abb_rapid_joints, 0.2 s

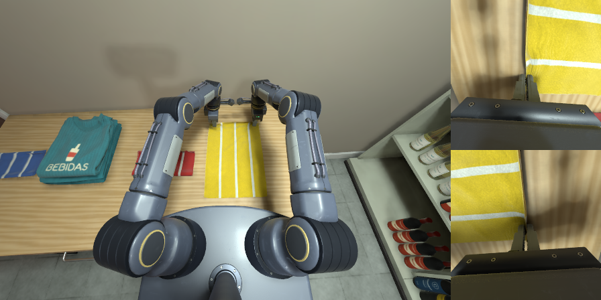R joints -2 82 -3 41 -19 63 -79, 647 -155 813, -6 0 -100, 100 0 -6, 5. L joints -11 87 -5 35 -15 66 -72, 641 56 813, -7 0 -100, -100 0 7, 3. Torso joints 595. Base. Head 0 60. Camera 41 -1 1592, 49 0 -87, 0 -100 0
T_ROB_R: MoveAbsJ [-1.8,81.7,-3.4,40.6,-18.6,63.1,-78.7], vmax, fine, tool0;
T_ROB_R: g_MoveTo 4.9;
T_ROB_L: MoveAbsJ [-11.0,87.5,-5.3,34.9,-14.9,65.9,-71.9], vmax, fine, tool0;
T_ROB_L: g_MoveTo 2.9;
Set_torso [595.2];
Set_base [0.0,0.0,0.0];
Set_head [-0.1,60.3];

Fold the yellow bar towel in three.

T_ROB_R: MoveAbsJ [-1.8,81.4,-3.5,41.8,-18.6,62.4,-78.5], vmax, fine, tool0;
T_ROB_R: g_MoveTo 6.5;
T_ROB_L: MoveAbsJ [-11.0,87.0,-5.3,36.6,-15.0,65.0,-71.6], vmax, fine, tool0;
T_ROB_L: g_MoveTo 0.0;
Set_base [-0.1,0.1,0.0];
Set_head [0.0,60.3];
